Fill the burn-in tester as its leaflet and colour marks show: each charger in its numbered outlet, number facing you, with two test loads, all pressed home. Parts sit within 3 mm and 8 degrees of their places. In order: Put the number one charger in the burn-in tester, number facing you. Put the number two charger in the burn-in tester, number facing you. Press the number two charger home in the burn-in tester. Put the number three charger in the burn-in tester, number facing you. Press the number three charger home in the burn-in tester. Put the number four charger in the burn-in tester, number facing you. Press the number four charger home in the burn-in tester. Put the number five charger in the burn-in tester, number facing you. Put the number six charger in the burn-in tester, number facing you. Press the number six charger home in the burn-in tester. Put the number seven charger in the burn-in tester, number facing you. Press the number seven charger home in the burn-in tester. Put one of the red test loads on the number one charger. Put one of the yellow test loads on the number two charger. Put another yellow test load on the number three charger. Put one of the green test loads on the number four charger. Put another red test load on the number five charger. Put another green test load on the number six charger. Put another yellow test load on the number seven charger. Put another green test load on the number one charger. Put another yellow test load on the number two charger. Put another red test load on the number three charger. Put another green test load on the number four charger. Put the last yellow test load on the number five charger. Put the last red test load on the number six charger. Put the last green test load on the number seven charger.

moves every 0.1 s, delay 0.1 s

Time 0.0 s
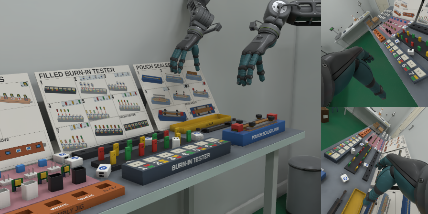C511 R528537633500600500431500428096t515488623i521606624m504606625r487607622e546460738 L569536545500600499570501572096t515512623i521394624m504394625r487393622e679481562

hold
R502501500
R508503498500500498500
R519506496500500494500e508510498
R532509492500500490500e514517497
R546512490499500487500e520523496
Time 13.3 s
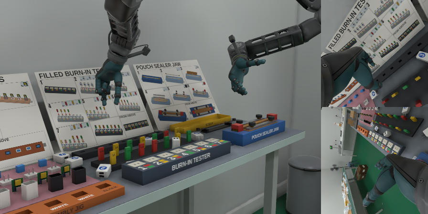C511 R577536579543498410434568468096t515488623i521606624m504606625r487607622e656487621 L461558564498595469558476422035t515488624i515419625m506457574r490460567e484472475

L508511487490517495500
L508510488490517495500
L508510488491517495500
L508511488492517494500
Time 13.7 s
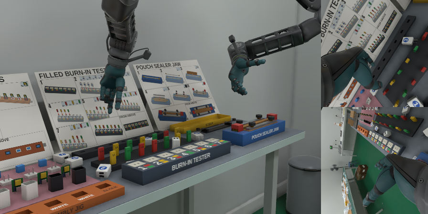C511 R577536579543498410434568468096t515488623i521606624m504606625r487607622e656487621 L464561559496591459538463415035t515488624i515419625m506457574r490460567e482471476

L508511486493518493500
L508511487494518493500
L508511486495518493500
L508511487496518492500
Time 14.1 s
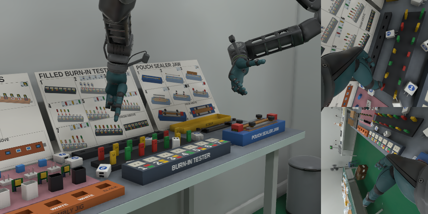C511 R577536579543498410434568468096t515488623i521606624m504606625r487607622e656487621 L467566552492587452508452413035t515488624i515419625m506457574r490460567e481470476

L508510486497518492500
L509510486499518492500
L509511485500518491500
L508510485501518491500
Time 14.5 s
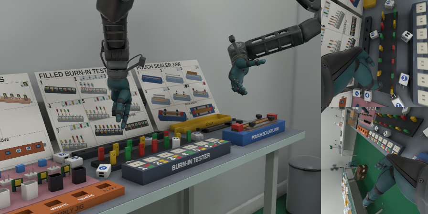C511 R577536579543498410434568468096t515488623i521606624m504606625r487607622e656487621 L471571546490587452479452415035t515488624i515419625m506457574r490460567e481468475

L507510485502518491500
L508510485503518492500
L508511484504518492500
L509511484506517492500
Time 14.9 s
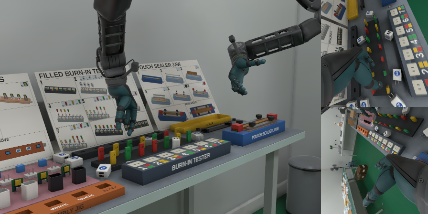C511 R577536579543498410434568468096t515488623i521606624m504606625r487607622e656487621 L474575541489590458456458421035t515488624i515419625m506457574r490460567e480467474

L508510484507517492500
L508510483508517492500
L508510484510516493500
L508511483512515493500
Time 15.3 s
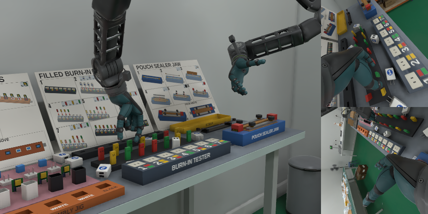C511 R577536579543498410434568468096t515488623i521606624m504606625r487607622e656487621 L477579535491596472434473430035t515488624i515419625m506457574r490460567e481465473

L508511482513515494500
L507511483513514495500
L507511484513512495500
L506511486512510496500
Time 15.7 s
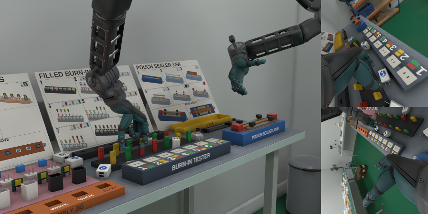C511 R577536579543498410434568468096t515488623i521606624m504606625r487607622e656487621 L481584529495599491420491441035t515488624i515419625m506457574r490460567e483464471

L505507491508506498500
hold
L500500501501501500500
hold
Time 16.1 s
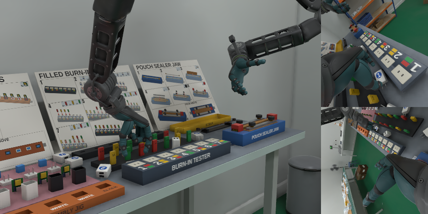C511 R577536579543498410434568468096t515488623i521606624m504606625r487607622e656487621 L482586527496600499417496445035t515488624i515419625m506457574r490460567e484465470

hold
L498505499
L497511499
L497513500
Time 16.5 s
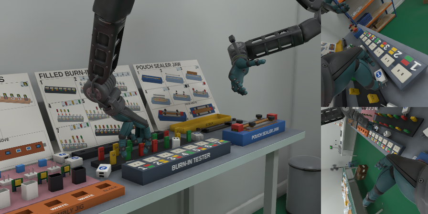C511 R577536579543498410434568468096t515488623i521606624m504606625r487607622e656487621 L481588527496600499417496445035t515488624i515419625m506457574r490460567e484467471

L499512500t500499500i500501500
L499512500t500493500i500506500m500500499r500500499
L500511500t500496500i500503500m500499500
L501507500t500492500i501507500m500500499
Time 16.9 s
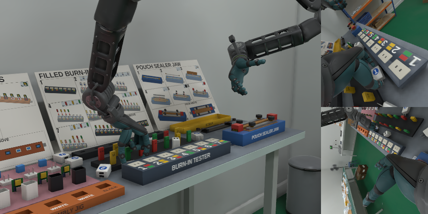C511 R577536579543498410434568468096t515488623i521606624m504606625r487607622e656487621 L481593527497600499417497445029t515484624i515423625m506456574r490460566e485471473

Lt500501500i500499500m500500501
L500500500t500501500i500499500
Lt500501500i500501500
Lt501491499i501509499m500500499r500500499
Lt501483497i502517497m500500497r500500497
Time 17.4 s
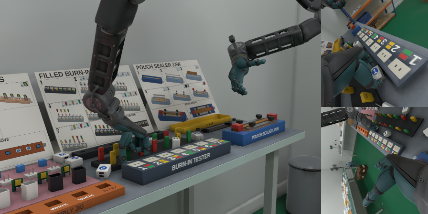C511 R577536579543498410434568468096t515488623i521606624m504606625r487607622e656487621 L481593527496600499417496445025t515481624i515426625m506456574r490460565e485471473

Lt500499500i500500501m500500499r500500501
Lt500493499i500506499r500500501
Lt501486497i501514497m500500498r500500498
L500500500t501481496i502520495m500500497r500500497
Lt501481496m500500497
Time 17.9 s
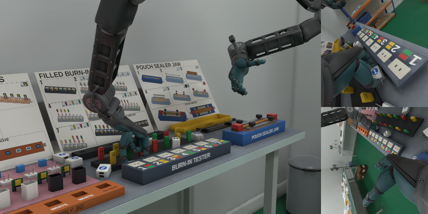C511 R577536579543498410434568468096t515488623i521606624m504606625r487607622e656487621 L481593527496600499417496445023t515480624i515427625m506456570r490460563e485471473

Lt501480496i502520496m500500497r500500497
Lm500500497
Lm500500497r500500497
L500498500
L500490500m500500497r500499497
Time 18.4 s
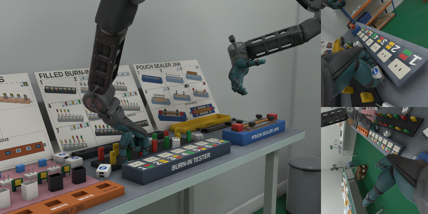C511 R577536579543498410434568468096t515488623i521606624m504606625r487607622e656487621 L481593527496600499417496445023t515480624i515427625m506456567r490460559e485471473

L501480499
L505471492499504500500
L511466485500509500500i503520495m500499498r500499499
L518471478500513499500
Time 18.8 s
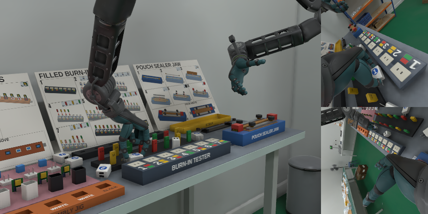C511 R577536579543498410434568468096t515488623i521606624m504606625r487607622e656487621 L482584525496600498415496448023t515480624i514427625m506456565r490459557e484461469

L523481473500516499500
L521495475501516499500m500499499r500499499
L517505480501513499500
L510514488500507499500
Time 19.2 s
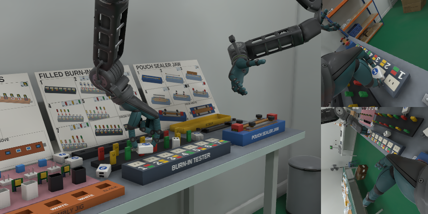C511 R577536579543498410434568468096t515488623i521606624m504606625r487607622e656487621 L491578515497600500406497467024t515480624i515427625m506455563r490457556e484455466

L504517495
L501512500
L500505500
hold
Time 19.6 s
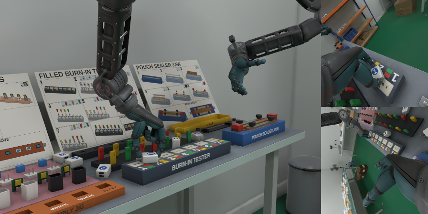C511 R577536579543498410434568468096t515488623i521606624m504606625r487607622e656487621 L493583513497600500404498471024t515480624i515427625m506455563r490457556e485459467

hold
Lt502485497i502515497
Lt500495499i500505499
Lt500501500i500499500
Lt500503500i500497500
Lt500505500i500495500
Lt500506500i500494500m500501505r500502504
Li500496500m500502507r500503506
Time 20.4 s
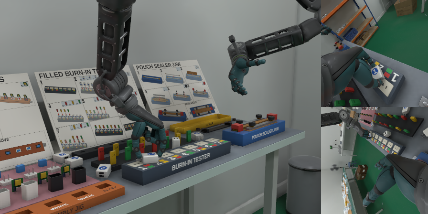C511 R577536579543498410434568468096t515488623i521606624m504606625r487607622e656487621 L493584513497600500404497471032t515485624i515421625m506455564r490457556e485459467

Lt500502500m500502507r500503507
Lm500500506r500501506
L500498501m500500505r500500504
L500488501
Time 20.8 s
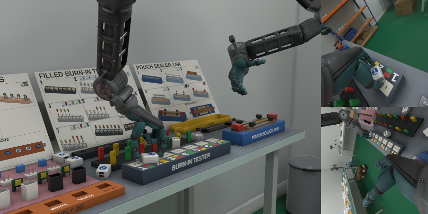C511 R577536579543498410434568468096t515488623i521606624m504606625r487607622e656487621 L493584513497600500404497471034t515487624i515419625m506456571r490460564e485459467

L500478500t501496500i500504500r500500502
L501474499501496503500t500494500i500505500r500500501
L502477500501491506500t500496500i500504500
L502486500502487508500t500493499i500507499r500500499
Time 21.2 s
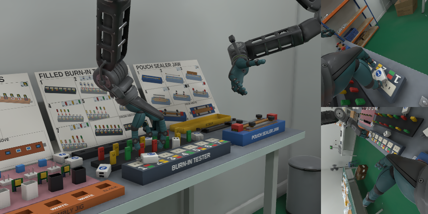C511 R577536579543498410434568468096t515488623i521606624m504606625r487607622e656487621 L493575513494600501406495467028t515483624i515423625m506457574r490460566e484448464

L502496500502485509500t500501500i499500500r500499500
L502502500503483510500t500501500i500499500
L502502500503482510500r500500501
L502502500503482509500
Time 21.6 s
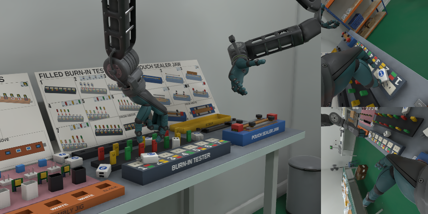C511 R577536579543498410434568468096t515488623i521606624m504606625r487607622e656487621 L493573513479598500419483444027t515482624i515424625m506457574r490459566e485442463

L502502500504483509500
L502502501505483508500
L503502501505482508500
L502502500505482508500
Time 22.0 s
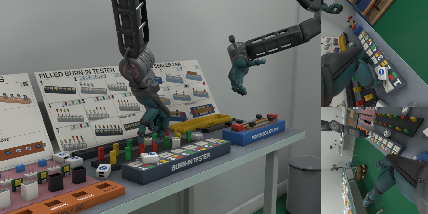C511 R577536579543498410434568468096t515488623i521606624m504606625r487607622e656487621 L493574513469595500435479427027t515483624i515424625m506457574r490460567e485440462

L502502500505482508500
L501502501506482507500
L501502501506482507500
L502502501506482507500
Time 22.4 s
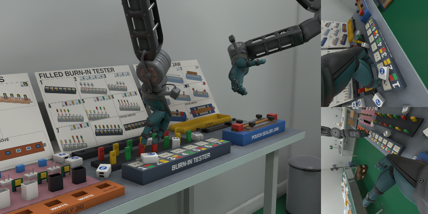C511 R577536579543498410434568468096t515488623i521606624m504606625r487607622e656487621 L493575513459591497459479411027t515483624i515424625m506457574r490460567e486443462

L502502500506482507500
L501502501506482507500
L501502500506482506500
L501502501507482506500
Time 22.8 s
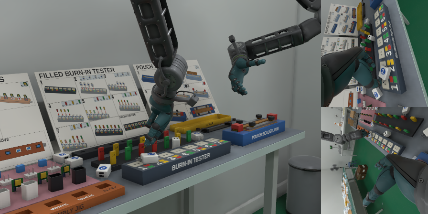C511 R577536579543498410434568468096t515488623i521606624m504606625r487607622e656487621 L493575513451587493489486402027t515483624i515424625m506457574r490460567e489448461

L501502500507482507500
L501502501506482507500
L501502501506483507500
L501504501506485506500
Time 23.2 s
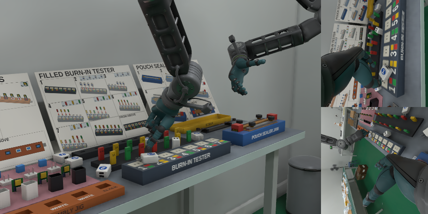C511 R577536579543498410434568468096t515488623i521606624m504606625r487607622e656487621 L494576513446583488516495401027t515483624i515424625m506457574r490460567e492455461

L501506500504488504500
L500505500502493503500e503512503
hold
hold
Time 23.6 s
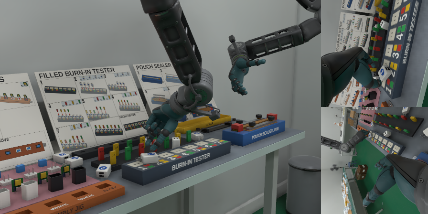C511 R577536579543498410434568468096t515488623i521606624m504606625r487607622e656487621 L494578513444581485527501404027t515483624i515424625m506457574r490460567e494460462

hold
L503505500500499499500
L504511500
L503514500
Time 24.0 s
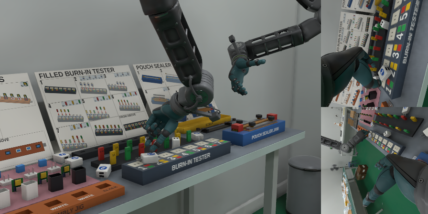C511 R577536579543498410434568468096t515488623i521606624m504606625r487607622e656487621 L494579513444582484528500404027t515483624i515424625m506457574r490460567e495462462

L501513500t500496500i500504500
L500511501t501488499i501511499m500500499r500500499
L500510500t500496500i500503500m500500501
L500507500t501486497i501514497m500500499r500500498
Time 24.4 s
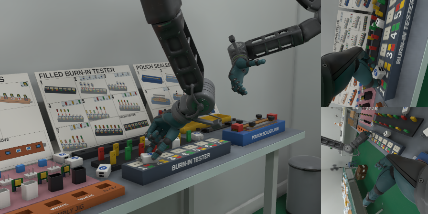C511 R577536579543498410434568468096t515488623i521606624m504606625r487607622e656487621 L495584513444582484528500404018t515476624i516430625m506457574r490460566e497466463

Lt500503500i499497500m500500501r500500501
Lt500504501r500500501
Lt500496500i500505500r500500501
Lt502476493i503524493m500500498r500500498
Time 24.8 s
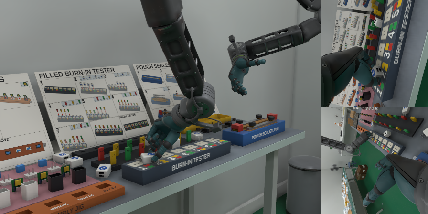C511 R577536579543498410434568468096t515488623i521606624m504606625r487607622e656487621 L495585513444582484528500404019t515478624i515429625m506457574r490460566e497467463

Lt504460484i506539483m500500497r500500497
Lt505457479i507541478m500500497r500500497
Lt505457479i508542478m500500497r500500497
Lm500500497r500500497
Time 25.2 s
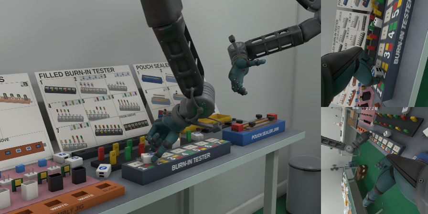C511 R577536579543498410434568468096t515488623i521606624m504606625r487607622e656487621 L495585513444582484528500404013t515473623i516432625m506457571r490460563e497467463

Lm500500497r500500497
Lt506459480m500500497r500500497
hold
L500498500i508543477m500500497r500499497
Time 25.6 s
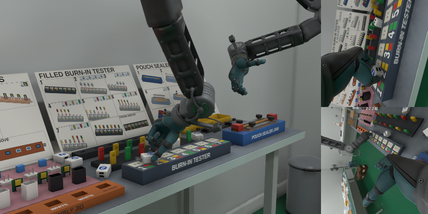C511 R577536579543498410434568468096t515488623i521606624m504606625r487607622e656487621 L495585513444582484528500404013t515472623i515431625m507457568r490460560e497467463

L500490500501499499500
L499482500503497499500m500500497r500499498
L497485498507493498500
L497492498512489497500m500499498r500499499
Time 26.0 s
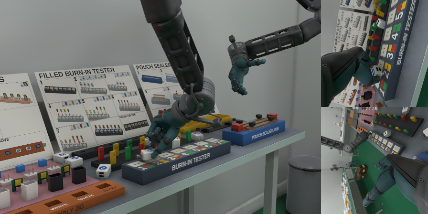C511 R577536579543498410434568468096t515488623i521606624m504606625r487607622e656487621 L494580513447583486532504405013t515472623i516431625m507457564r490459557e495463462

L497497498515487497500
L497498498515487497500
L497498497515487496500
L497497497514487496500
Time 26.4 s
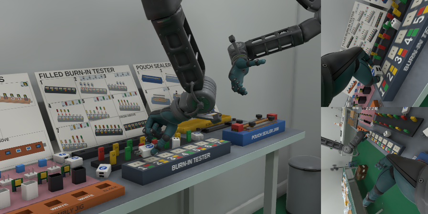C511 R577536579543498410434568468096t515488623i521606624m504606625r487607622e656487621 L493579513453588495550522416013t515472623i516431625m506456563r490458556e496463462

L497497497514487496500
L497498497515487497500
L497498497515487497500
L497498498514487497500
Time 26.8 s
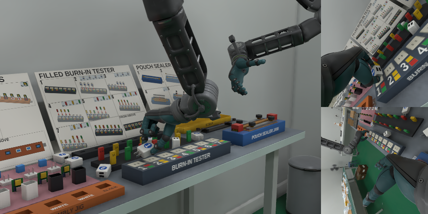C511 R577536579543498410434568468096t515488623i521606624m504606625r487607622e656487621 L492578512457590506565535433013t515472623i516431625m506456563r490458556e498464462

L496498498514487496500
L497498497515486496500
L497498496515486496500
L497498497514487497500
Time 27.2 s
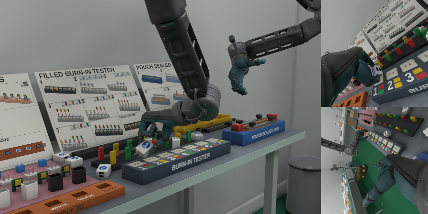C511 R577536579543498410434568468096t515488623i521606624m504606625r487607622e656487621 L491578511460590516577542453013t515472623i516431625m506456563r490458556e499466462

L497498498514487497500
L498498498514487496500
L497498497515487496500
L497498497515487497500
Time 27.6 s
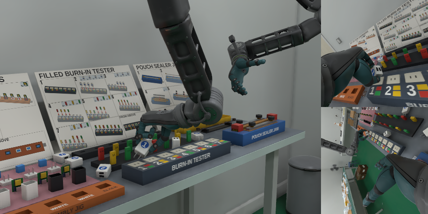C511 R577536579543498410434568468096t515488623i521606624m504606625r487607622e656487621 L490577510461588529587545480013t515472623i516431625m506456563r490458556e501468462

L497498497514487497500
L498499497514487496500
L497499497514486496500
L498498498515486496500
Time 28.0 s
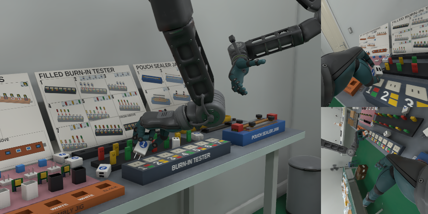C511 R577536579543498410434568468096t515488623i521606624m504606625r487607622e656487621 L489576510459583538590543503013t515472623i516431625m506456563r490458556e503469462

L498498498515487497500e501505502
L498499498515487497500
L497499498514487496500
L498498497514487496500
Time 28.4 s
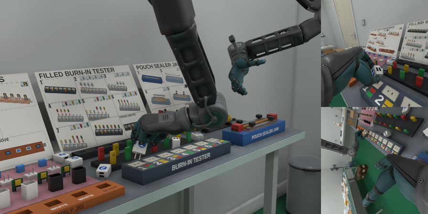C511 R577536579543498410434568468096t515488623i521606624m504606625r487607622e656487621 L488575509455575548589533532013t515472623i516431625m506456563r490458556e504471463

L498498497514487496500
L498499498515487496500
L498499499515487497500
L498499498514486497500
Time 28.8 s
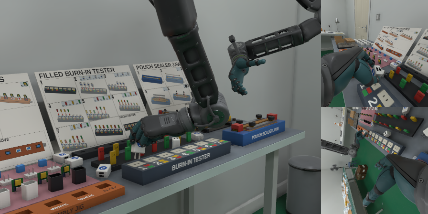C511 R577536579543498410434568468096t515488623i521606624m504606625r487607622e656487621 L487574508450568554583521551013t515472623i516431625m506456563r490458556e505472463

L499499498514486496500
L498500498514487496500
L498505498511490497500
L499509499508493498500
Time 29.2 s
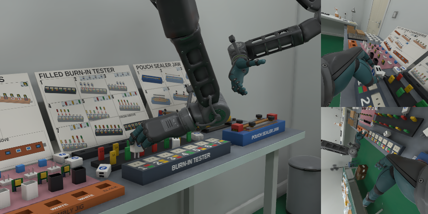C511 R577536579543498410434568468096t515488623i521606624m504606625r487607622e656487621 L486574508442559556572505569013t515472623i516431625m506456563r490458556e507473463

L500508500
hold
hold
hold
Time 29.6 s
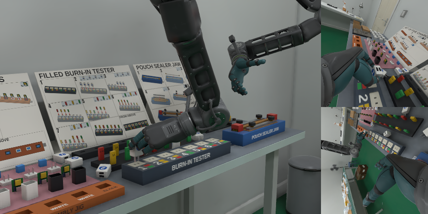C511 R577536579543498410434568468096t515488623i521606624m504606625r487607622e656487621 L485576508441557557569500572013t515472623i516431625m507456563r490458556e508475463

L500503501501499500500
L500506502501498500500
L500506502
L500504501
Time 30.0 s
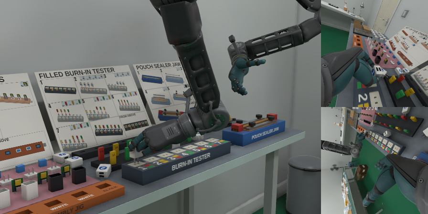C511 R577536579543498410434568468096t515488623i521606624m504606625r487607622e656487621 L485578508440557556568500573013t515472623i516431625m506456563r490458556e509476464

L500503499
L500503500
hold
L500501500
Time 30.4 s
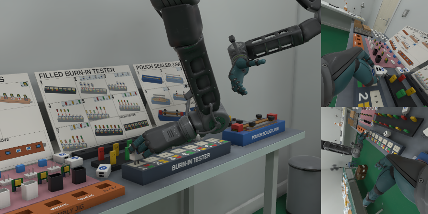C511 R577536579543498410434568468096t515488623i521606624m504606625r487607622e656487621 L485579508440557556568500573013t515472623i516431625m506456563r490458556e509477464

hold
hold
L501503500
L501506500
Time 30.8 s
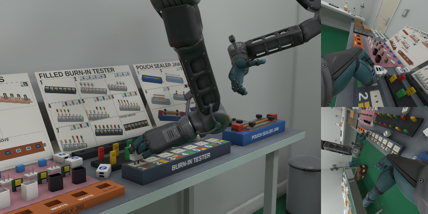C511 R577536579543498410434568468096t515488623i521606624m504606625r487607622e656487621 L485580508440557556568500573013t516472623i516431625m506456563r490458556e509477465

L501508500
L502509501
L503508502
L504508502
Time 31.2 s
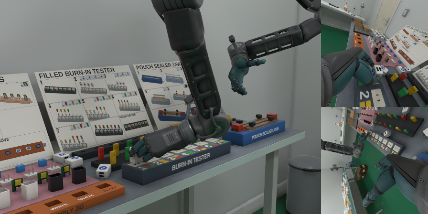C511 R577536579543498410434568468096t515488623i521606624m504606625r487607622e656487621 L486582508439556556568501573013t518472623i516431625m506456563r490458556e511480466

L503508503
L502508503
L502508501t502461481i507545477m500499499r500499499
L502507500
